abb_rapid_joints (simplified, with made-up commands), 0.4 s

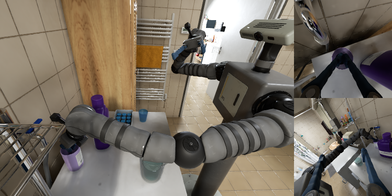R joints 68 44 -14 142 -108 81 27, 342 -54 499, 35 91 -21, 84 -41 -37, 124. L joints 80 22 -65 41 -129 76 -30, 835 235 126, 48 -21 -85, -40 -92 0, 0. Camera 499 613 627, 3 -86 -50, -100 -6 5
T_ROB_R: MoveAbsJ [68.1,43.6,-13.6,142.4,-108.4,81.1,27.1], v10, fine, tool0;
T_ROB_R: g_MoveTo 124.0;
T_ROB_L: MoveAbsJ [79.5,21.7,-65.0,40.8,-129.0,75.9,-29.6], v10, fine, tool0;
T_ROB_L: g_MoveTo 0.0;

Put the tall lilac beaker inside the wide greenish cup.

T_ROB_R: MoveAbsJ [68.1,43.6,-13.6,142.4,-108.4,81.0,27.0], v10, fine, tool0;
T_ROB_L: MoveAbsJ [79.4,20.1,-64.8,37.6,-128.5,74.6,-30.8], v40, fine, tool0;
T_ROB_L: g_MoveTo 36.0;
